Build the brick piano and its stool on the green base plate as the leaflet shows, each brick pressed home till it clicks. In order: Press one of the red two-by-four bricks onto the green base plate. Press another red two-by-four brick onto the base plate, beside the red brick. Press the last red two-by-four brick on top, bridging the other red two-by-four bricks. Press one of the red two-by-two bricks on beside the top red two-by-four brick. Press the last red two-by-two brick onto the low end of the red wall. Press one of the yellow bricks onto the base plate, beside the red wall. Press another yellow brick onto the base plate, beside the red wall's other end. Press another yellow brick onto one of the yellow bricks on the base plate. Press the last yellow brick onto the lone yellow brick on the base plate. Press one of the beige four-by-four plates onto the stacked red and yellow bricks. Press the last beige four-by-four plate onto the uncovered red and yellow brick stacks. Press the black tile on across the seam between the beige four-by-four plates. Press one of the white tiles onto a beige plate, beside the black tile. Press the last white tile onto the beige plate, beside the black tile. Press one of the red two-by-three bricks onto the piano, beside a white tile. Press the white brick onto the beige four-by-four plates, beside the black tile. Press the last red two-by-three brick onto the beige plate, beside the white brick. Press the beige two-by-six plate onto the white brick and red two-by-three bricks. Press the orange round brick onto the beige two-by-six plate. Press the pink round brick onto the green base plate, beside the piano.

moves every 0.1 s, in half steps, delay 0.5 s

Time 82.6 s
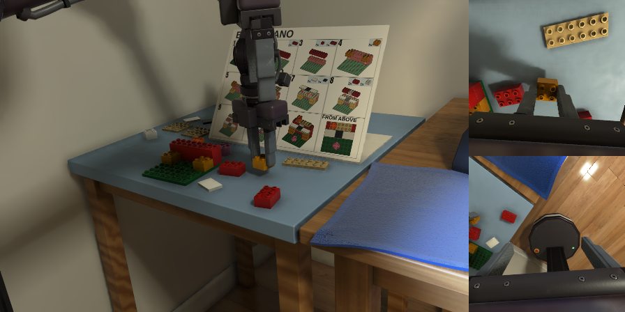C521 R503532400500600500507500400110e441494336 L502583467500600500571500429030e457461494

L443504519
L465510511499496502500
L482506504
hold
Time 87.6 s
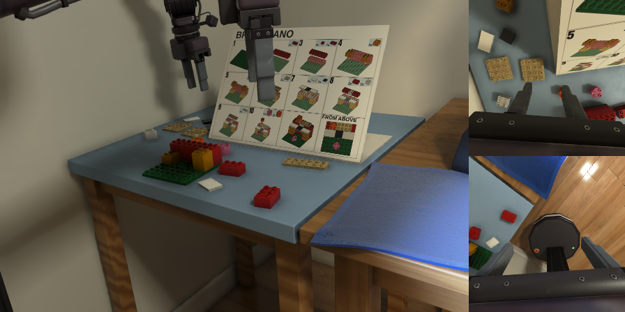C521 R503532400500600500507500400110e441494336 L466558544508599506561500421047e423427515

L496492518
hold
hold
hold
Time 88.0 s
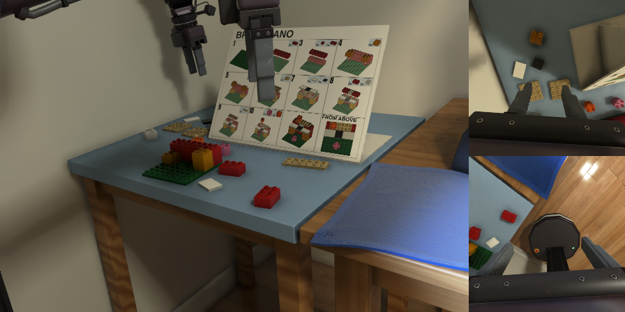C521 R503532401500600500507500400110e441494336 L464553568512599507554499416047e426431514

hold
hold
hold
L497498495
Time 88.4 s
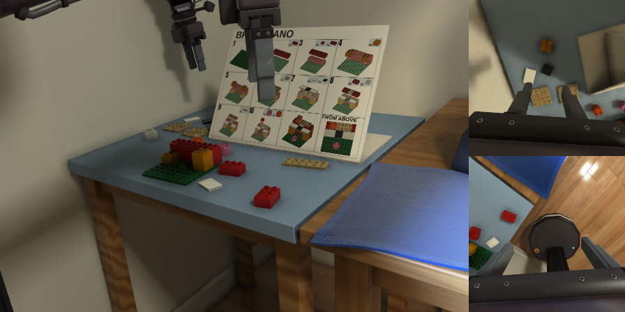C521 R503532400500600500507500400110e441494336 L464552574513599508553500415047e428434514

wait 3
B500503498
B500513491
B500525482
B500533475
B500535475
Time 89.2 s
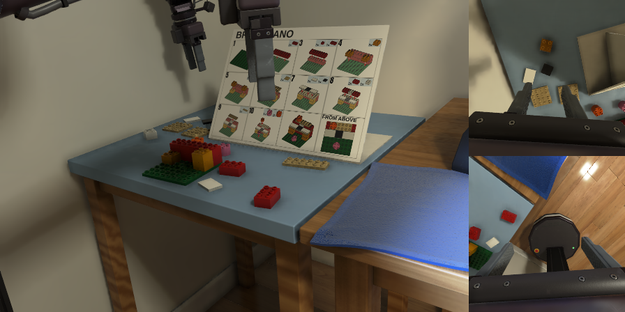C521 R503532400500600500507500400110e441494336 L464552574513599508553500415047e428434514

B500529480
B500518488
hold
L495484484
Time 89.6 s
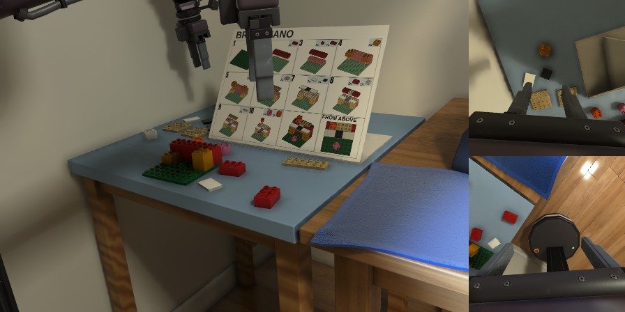C521 R503532402500600500504500400110e439494341 L469551577513599508551500414047e431434518

hold
hold
hold
hold
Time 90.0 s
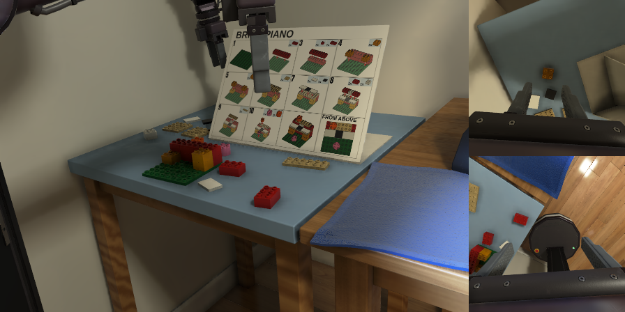C521 R503532412500600499498499400110e435495352 L480553589513599506545500411047e438433530

hold
hold
hold
hold
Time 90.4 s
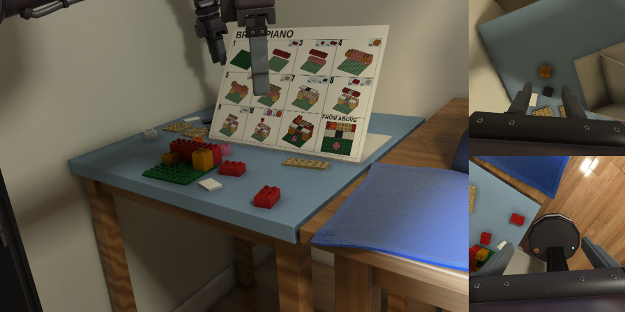C521 R503532408500600500498500400110e435494351 L480551585513599507545501411047e438434529

R498502499 L497500497
R499512502e505512504 L498512499e507522498
R499524502e505526504 L498526499e505534497
R498538499e503536503 L499538497e505546497
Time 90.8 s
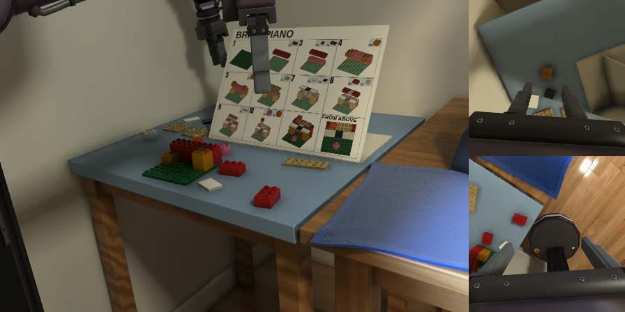C521 R503532410500600500498500400110e436494351 L480552587513599507545500411047e439434529

R497548497e502540501 L497544497e508554496
R497548495e502542501 L497544497e508554496
R497544497e503542503 L497542497e508552496
R499540497e503540503 L497540497e505548497
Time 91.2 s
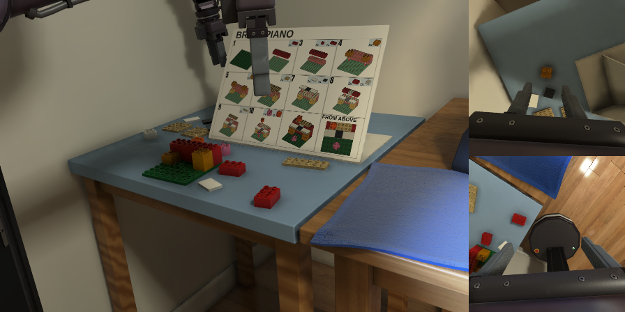C521 R503533410500600500498500400110e436495351 L479553586513599507545500411047e439435529

R498538499e503540503 L497538497e505546497
R498536499e505540504 L499534497e504546499
R497538497e503540503 L499536497e504546499
R497540497e503540503 L497538497e505548497
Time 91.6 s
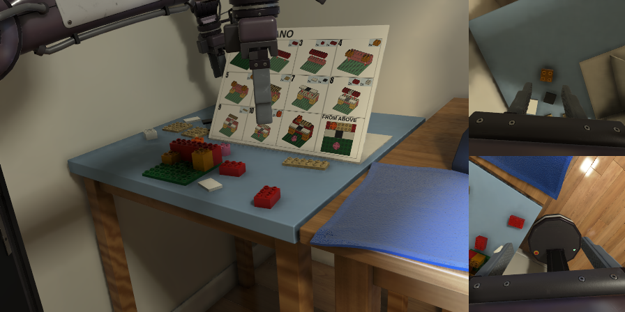C521 R503543410500600500498500400110e435504351 L480563586513599507545500411047e439445529

R499540497e503540503 L497538497e505548497
R499536497e505540504 L497536497e503546499
R498528499e505540504 L499526497e500538500
R498516499e505528504 L497514497e499524502
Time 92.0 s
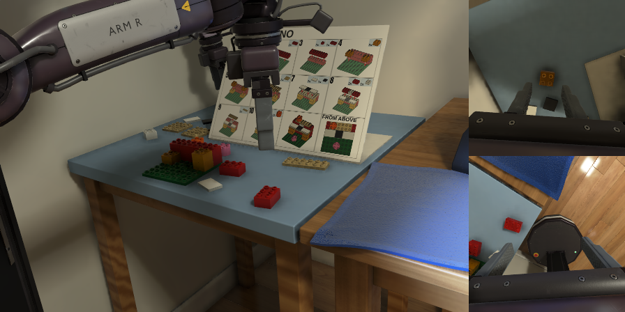C521 R503552410500600500498500400110e436513351 L480572586513599507545500411047e439454529

hold
hold
hold
hold
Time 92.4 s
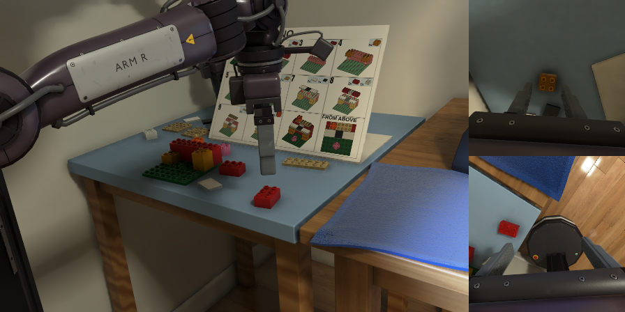C521 R503561410500600500498500400110e435522351 L480581586513599507545500411047e439463529

hold
L501512498500504500500
L503526499500510500500
L501528498500508500500
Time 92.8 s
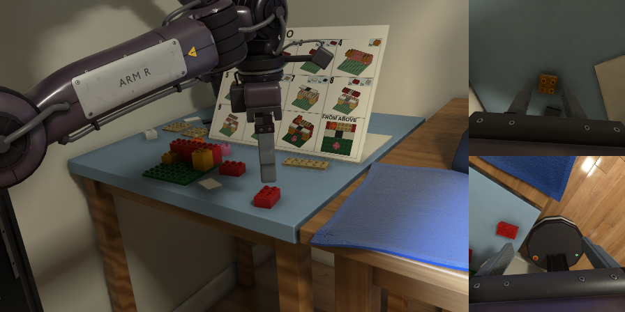C521 R503563410500600500498500400110e436526351 L479583586513599507545500411047e439465529

L499522497500504500460
L497510497500502500460
L497502497500500500460
L496496499502500501460
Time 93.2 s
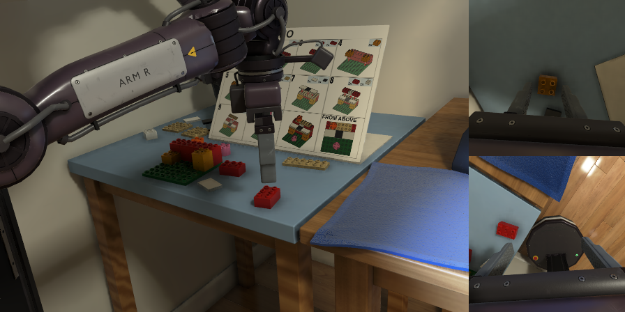C521 R503563410500600500498500400110e436526351 L480585586513599506543500410047e439467529

L497498497500500500469
hold
L496496494
L485484487501498498500
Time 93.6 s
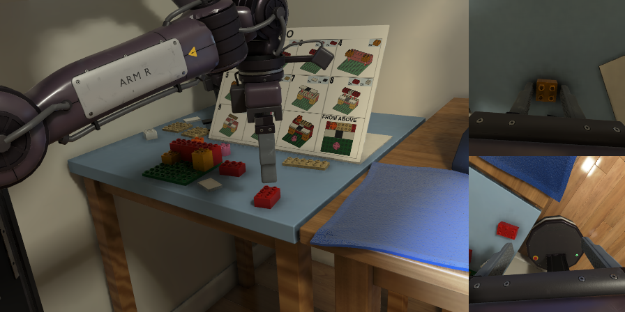C521 R503563410500600500498500400110e436526351 L480589586513599506540500409036e443472527

L473470474503496499500
L454464453500494500500
L440466432498492499500
L441470411500488500500
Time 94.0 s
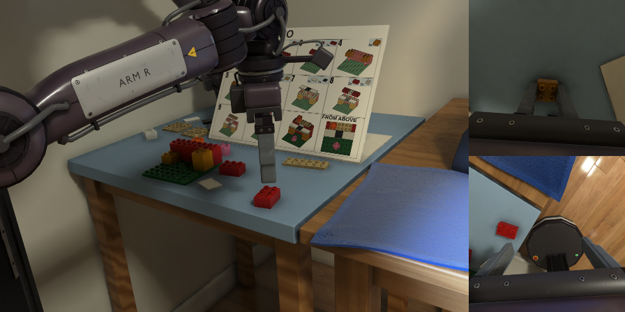C521 R503563410500600500498500400110e436526351 L480589586513599506541500409030e443473527

L450476391500484500500
L459480377498480499500
L463484372498476499500
L467486371498474499500e477466494
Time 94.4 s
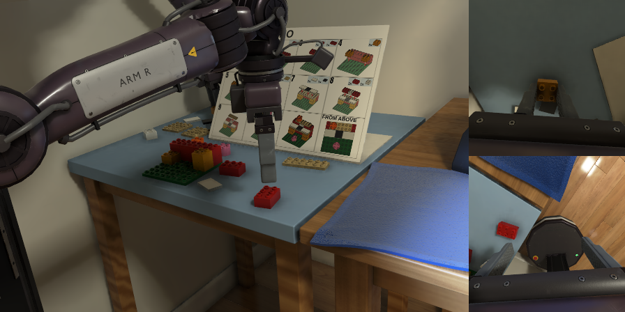C521 R503563410500600500498500400110e436526351 L473584579513599507544500410030e435461530

L469486372498474499500
L473486373497474501500
L473488371499476502500
L475488372500478500500
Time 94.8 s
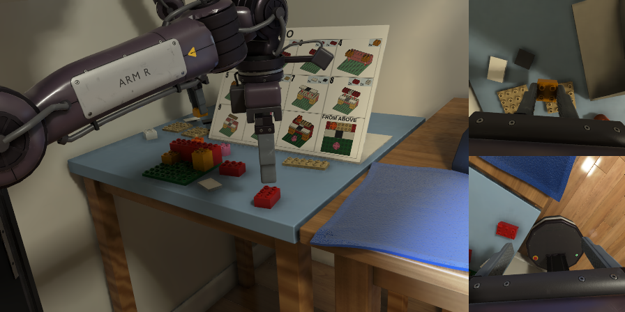C521 R503563410500600500498500400110e436526351 L462578552512599509558500418030e425441530

L475488372500482500500
L478492383500486500500
L482496397500488500500
L485502423498492499500
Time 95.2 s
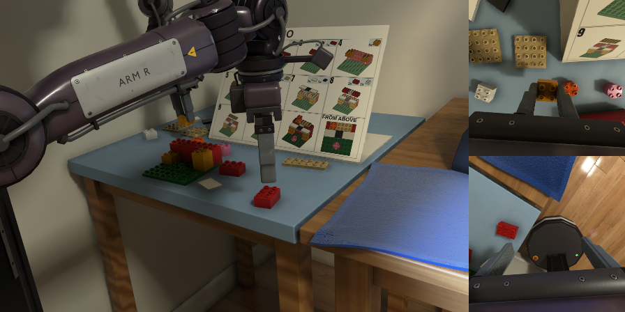C521 R503563410500600500498500400110e436525351 L456576528510599511571500430030e422437530

L489510450498496499500
L494512475500498500500
L497506491
hold
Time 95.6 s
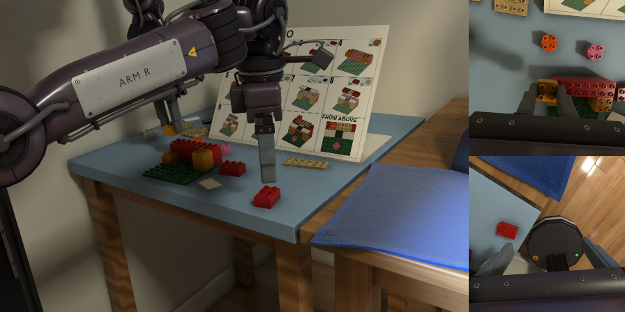C521 R503563410500600500498500400110e436525351 L452574502509599512580500440030e423439530

hold
hold
hold
hold
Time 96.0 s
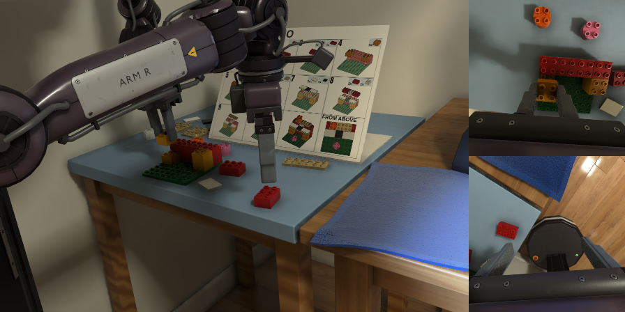C521 R503563410500600500498500400110e436525351 L450576493509599512582500442030e427446531

L500498500
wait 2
L498500499
L500506500
L499512502
L499516504
L499518502
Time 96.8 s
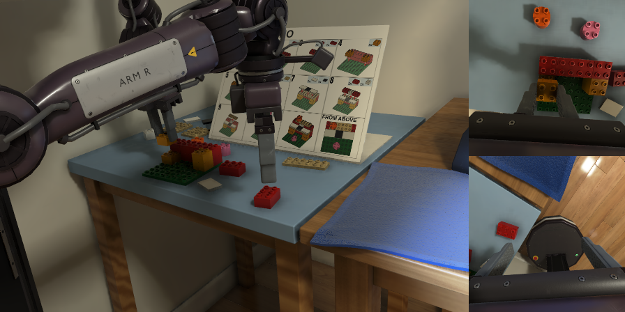C521 R503563410500600500498500400110e436525351 L450576493509599512582500442030e427446531

L500518500
L500514500
L500510500
L500508500
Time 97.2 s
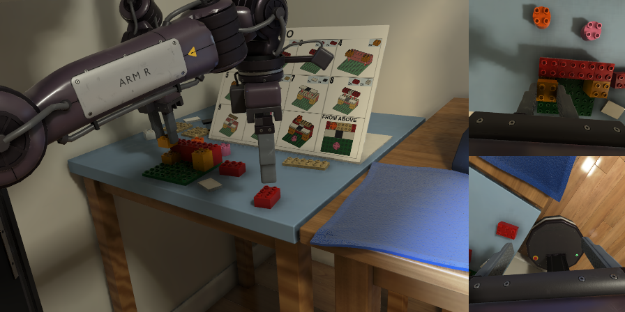C521 R503563410500600500498500400110e436525351 L451578493509599512582500442030e427447531

L498512499
L497518497
L499522497
L497522497
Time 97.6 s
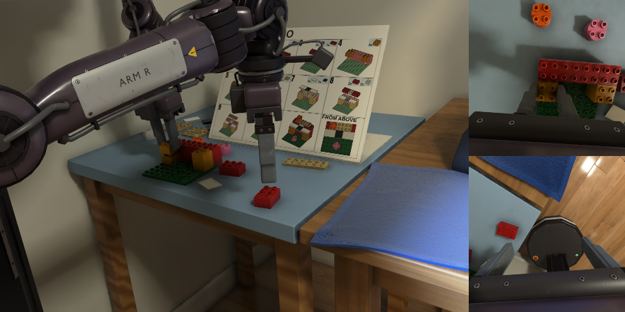C521 R503563410500600500498500400110e436525351 L451582494509599512582500442030e429451531

L497524497
L496522499
L496516499
L497512497
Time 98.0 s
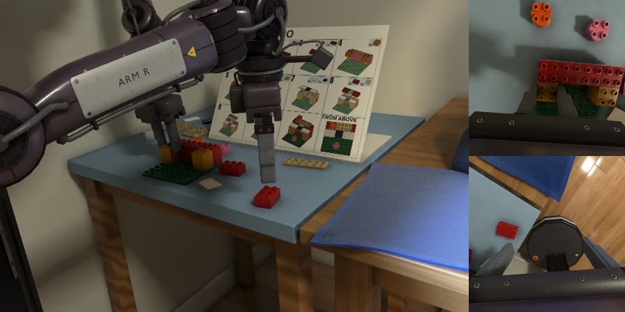C521 R503563410500600500498500400110e436525352 L451583494509599513582500442030e429452531

L497510497
hold
hold
L497504497497500501513
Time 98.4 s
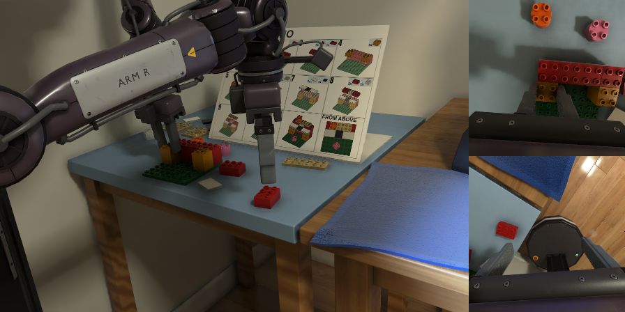C521 R503563410500600500498500400110e436525352 L451583494509599513582500442030e429453531

L499500497497500501517
hold
hold
hold
L496494499500500500532
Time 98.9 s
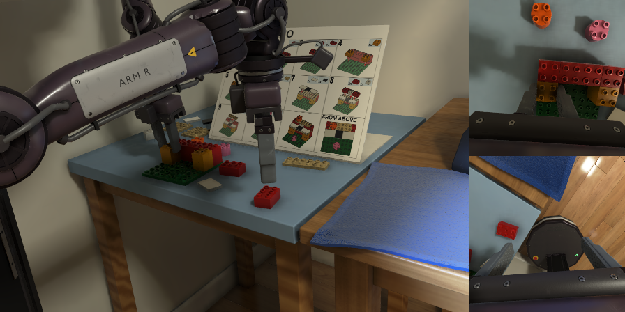C521 R503563410500600500498500400110e436525352 L451583494509599513582500443030e429453531

L496474499
L497450501
L497430516e464428494
L496424539499502502500e452414486
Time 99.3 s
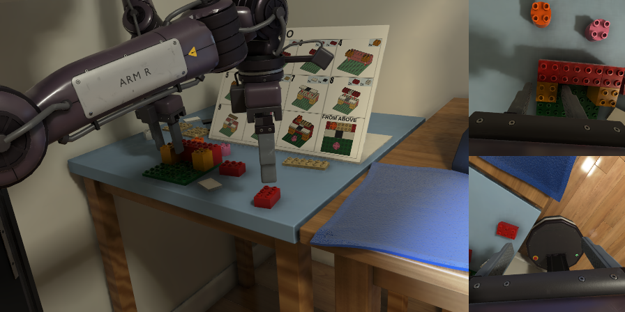C521 R503563410500600500498500400110e436526352 L451583494509599512582500443047e429452531

L491460573497502503500e459428484
L488502606495502503500e477458488
L489524623494502504500
L488530625492502506500
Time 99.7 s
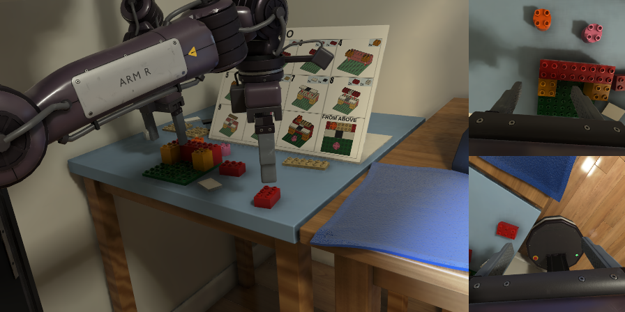C521 R503563410500600500498500400110e436525351 L451576495509599512582500442079e427447531

L487530620492502506500
L486528618494502504500
L486528618494502504500
L486528618494502504500
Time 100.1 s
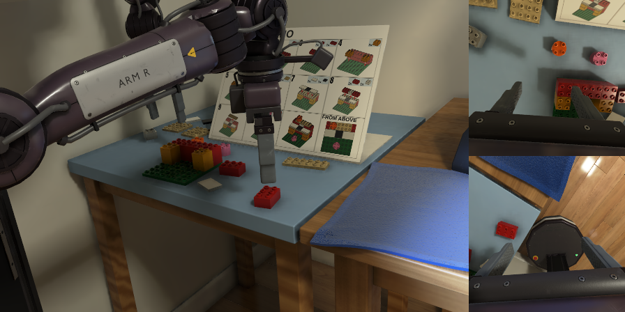C521 R503563410500600500498500400110e436526352 L449570513507599510581500441079e419433528

L491524604495500503500
L490520587497500503500
L492514563
L496508539
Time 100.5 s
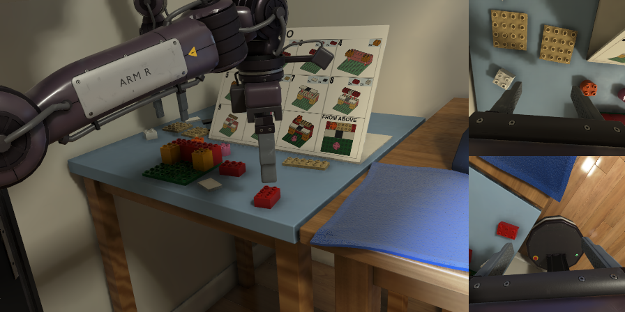C521 R503563410500600500498500400110e436526351 L446578544502600503580500440079e422437530

L496502518
hold
hold
L498498499
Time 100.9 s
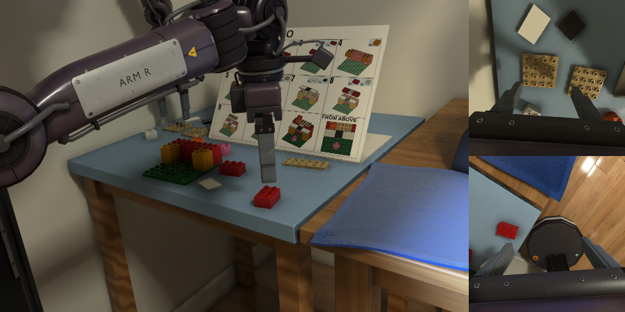C521 R503563410500600500498500400110e436526351 L445582562500600499580500440079e425444531

L500500500
L500510500
L498522499
L499528497
L498526499
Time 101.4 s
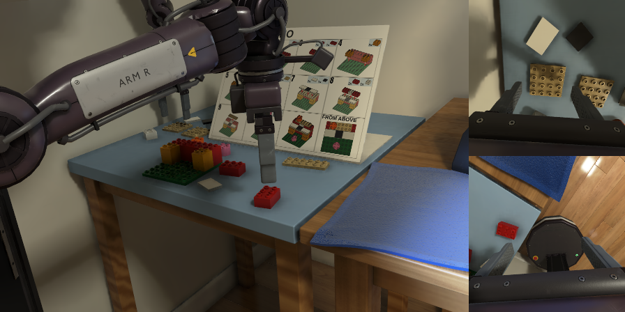C521 R503563410500600500498500400110e436526351 L444583565500600500580500440079e427447531

L499520497
L499512497500500500460
L498504499500500500460
L498500499500500500460
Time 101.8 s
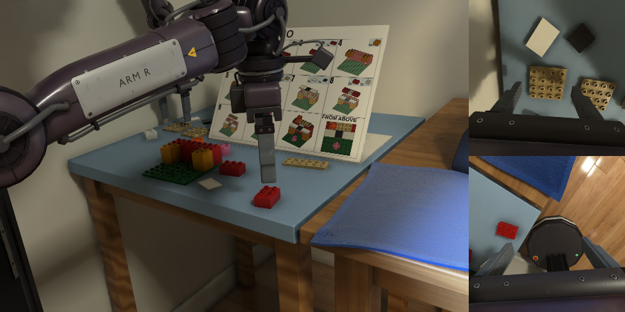C521 R503563410500600500498500400110e436526351 L445587566500600500580500439079e428451531

hold
L499498497501500498460
L499498497501500498490
L499496496500502500490
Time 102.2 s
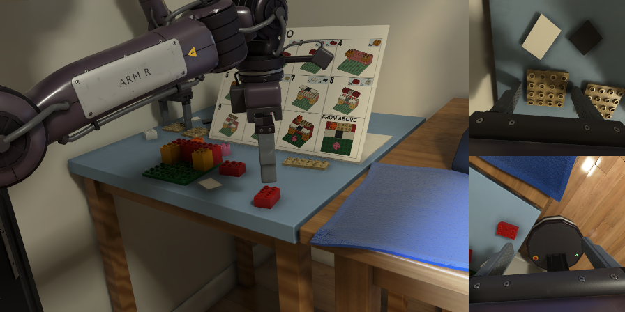C521 R503563410500600500498500400110e436526351 L445591566500600500580500440079e429454531

L502478488500506500490
L507458473502512501500
L516456438502526501500
L526464401500540500500
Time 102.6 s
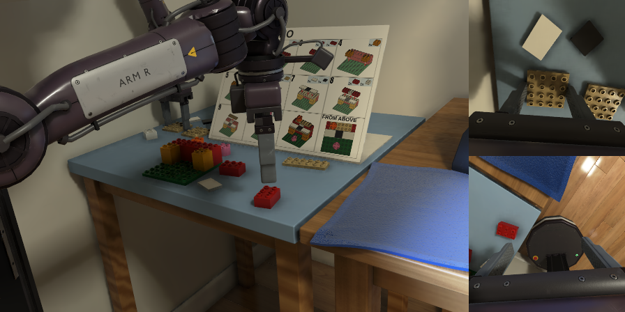C521 R503563410500600500498500400110e436526351 L445591566500600500580500440063e430454531

L532472384498554499500e482468496
L535478381498564499500
L535482381500576500500
L533484380499584502500
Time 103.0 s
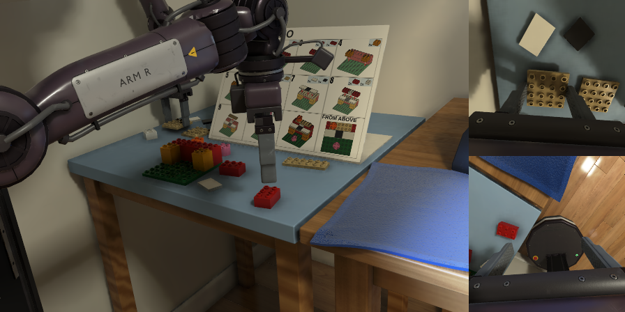C521 R503563410500600500498500400110e436526351 L446587563500600500577500436063e428449531

L534482379500586500500
L534482379500584500500
L534482379500574500500
L535484383500564500500
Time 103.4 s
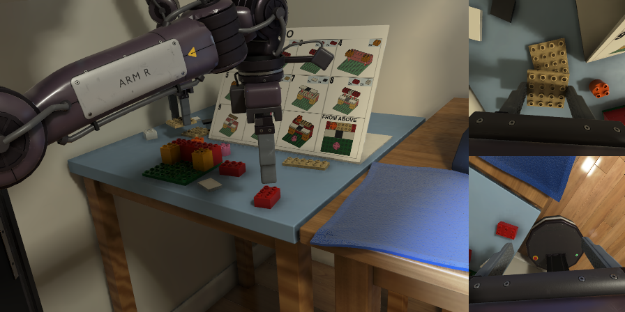C521 R503563410500600500498500400110e436526351 L453580540501600500546500411063e424441530

L532488392500548500500
L526492408500534500500
L518502434498522499500
L511510460498514499500
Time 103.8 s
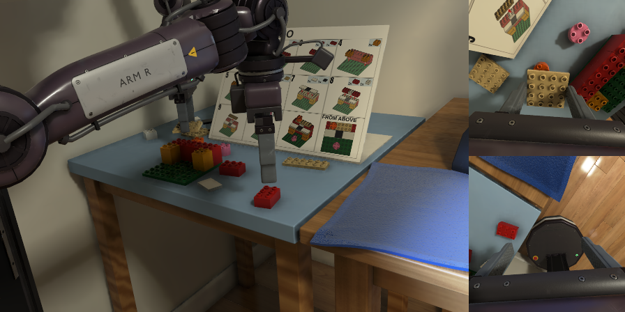C521 R503563410500600500498500400110e436526351 L462576511500600501477501403063e427444531

L504508480500506500500
hold
hold
hold
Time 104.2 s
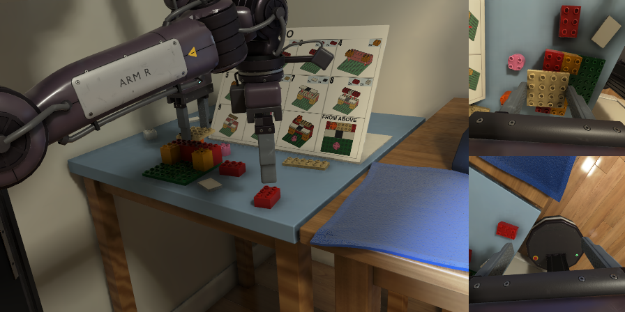C521 R503563410500600500498500400110e436526351 L468574491500600501448501415063e431453531

L497502497
L499506497
L499508497
L499510497
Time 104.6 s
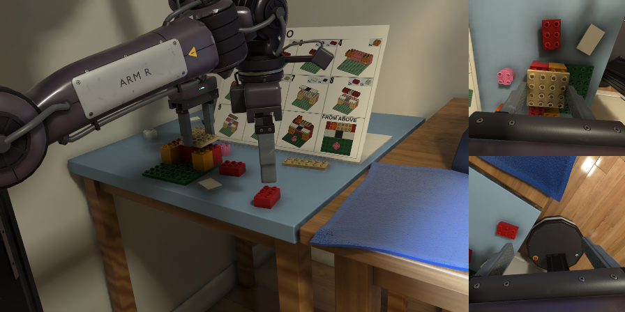C521 R503563410500600500498500400110e436526351 L470576486500600500442500418063e434458531

L499510497
L498508499
L498514499
L496520499
L496528499
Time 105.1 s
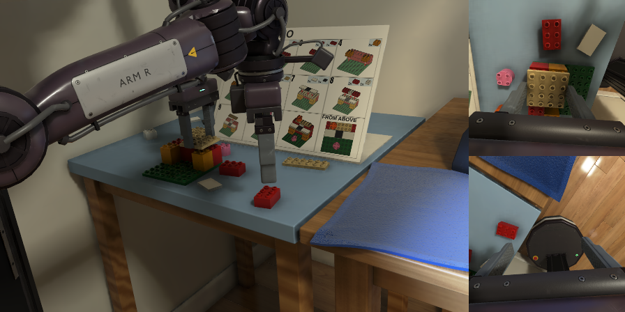C521 R503563410500600500498500400110e436526351 L470577485500600500443500418063e434459531

R500500500 L496534499
L496530499
L496522499
L496508499
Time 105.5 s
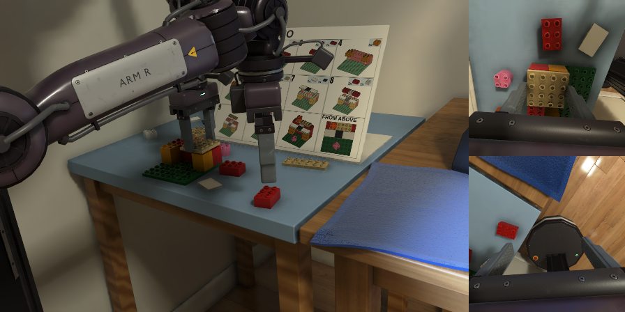C521 R503563410500600500498500400110e436526351 L470579485500600500443500418063e435460531

L496498499
L496496499
hold
hold
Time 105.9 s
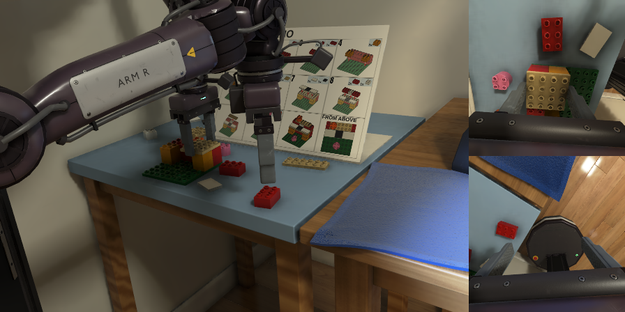C521 R503563410500600500498500400110e436525352 L470581485501600501442501418063e435461530

hold
hold
hold
L500498500500502500510
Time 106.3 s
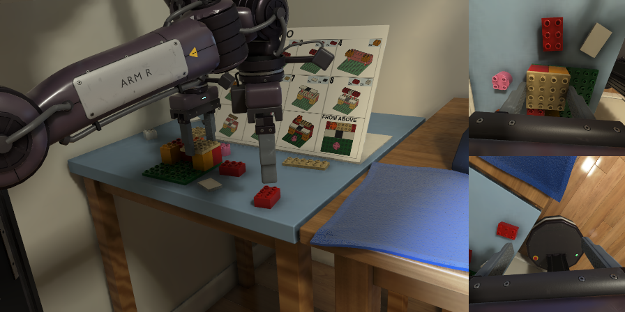C521 R503563410500600500498500400110e436526352 L470581486500600500443500418063e435461530

L499500497500502500505
hold
hold
L498498499
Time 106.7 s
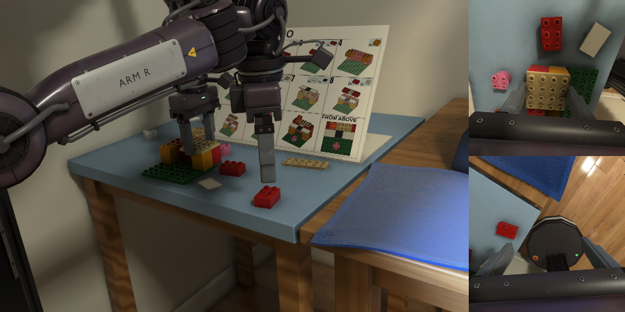C521 R503563410500600500498500400110e436526351 L470581485500600500443500418063e435461530

hold
L498498499500500500503
hold
L499488497
